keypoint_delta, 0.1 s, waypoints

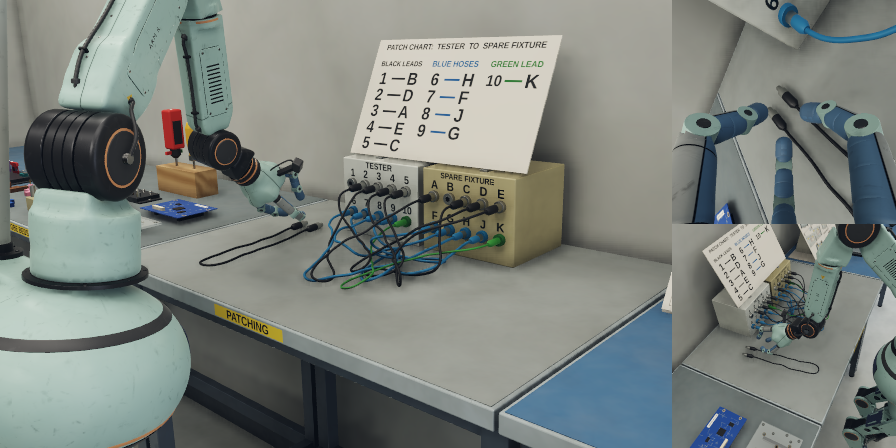R -102 348 1447, 51 61 61, -40 79 -46, 35, tips 0 -26 147, 22 13 147, -22 13 147. Base. Camera 415, -1 26 97, 100 4 0

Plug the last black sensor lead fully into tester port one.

R502502502498504497502496503t500505500i496498500m504497500 B500500500
